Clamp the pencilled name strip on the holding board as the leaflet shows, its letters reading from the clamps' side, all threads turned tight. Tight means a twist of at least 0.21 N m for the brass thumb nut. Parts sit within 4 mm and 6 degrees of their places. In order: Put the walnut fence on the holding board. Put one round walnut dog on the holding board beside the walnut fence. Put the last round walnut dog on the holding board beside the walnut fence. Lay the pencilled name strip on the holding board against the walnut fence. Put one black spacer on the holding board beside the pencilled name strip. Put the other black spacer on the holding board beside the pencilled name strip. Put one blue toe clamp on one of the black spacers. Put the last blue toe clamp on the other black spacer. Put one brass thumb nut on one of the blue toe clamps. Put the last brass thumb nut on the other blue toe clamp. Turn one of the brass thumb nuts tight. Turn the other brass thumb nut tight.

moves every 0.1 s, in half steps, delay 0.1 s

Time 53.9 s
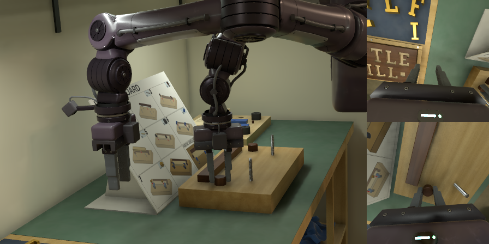C513 R512617588500600500600500504027e543517650 L461597534500600500530500595042e525514500

hold
hold
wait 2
R504496502
R504492502
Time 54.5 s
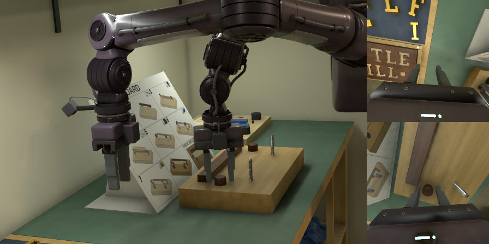C513 R512617588500600500600500505041e543517650 L461597533500600500530500595042e525514500

R502482502
R502474502
R505470510
R508470522500502500529
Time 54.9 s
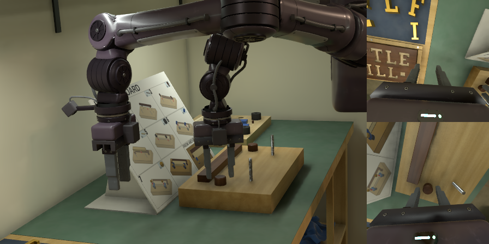C513 R512614588500600500600500505041e543515650 L461597533500600500530500595042e525514500

R511478547500504500500
R517490575500506500500
R521496597498508500500e514490587
R524498609500510500500e522488593
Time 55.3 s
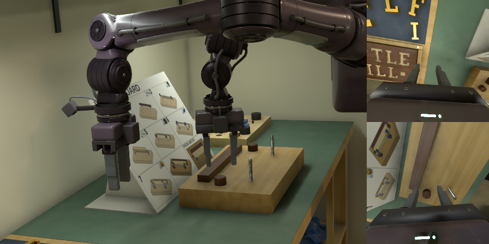C513 R514609598500600500600500502056e544512661 L461597533500600500530500595042e525514500

R526498610500510500500e528492590
R524498609500508500500e536492592
R524496609500508500500e542494585
R524498611500510498500e550496585
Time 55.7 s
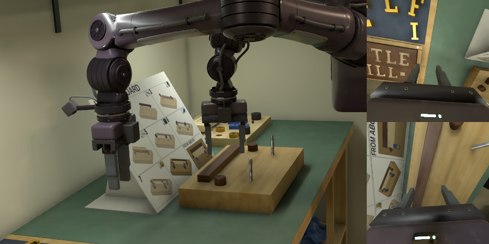C513 R519609622499600500600501495070e551509683 L461597534500600500530500595042e526514500

R524498611500510498500e556496578
R524498613502508500500
R524498611502508500500
R522498611500510500500
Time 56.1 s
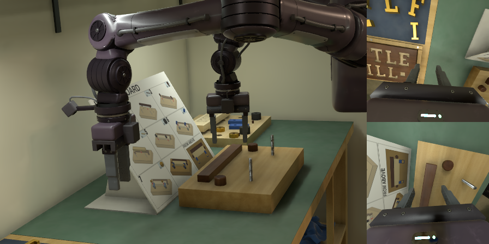C513 R523609647500600500599500488070e564508701 L461597534500600500530500595042e526515500

R516498611500510500500e566502554
R510498612500510500500e561502542
R500498612502508500500e553506534
R492498613502508500500e542508525
